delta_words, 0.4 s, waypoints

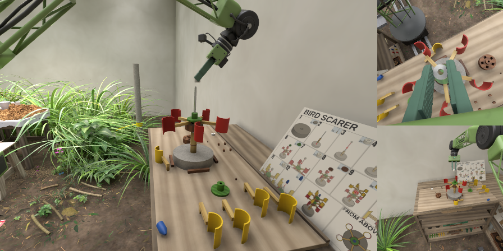R 29 65 736, -61 79 4, 5 -1 100, 20. Base. Camera 413, 1 32 95, 100 -3 0

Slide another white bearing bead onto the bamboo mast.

R left 6 down 5 near 12 tipaway 0 close 20 B500500500
